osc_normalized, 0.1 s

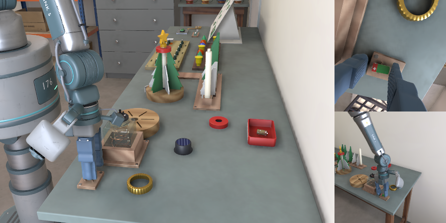R 444 -390 27, 0 -12 -99, 7 -99 12, 39. Base. Camera 721 -983 500, -13 88 -45, 99 14 -3

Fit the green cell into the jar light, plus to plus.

[-0.005, 0.003, -0.002, 0.000, 0.000, 0.000, 0.13, 0.000, 0.000, 0.000]
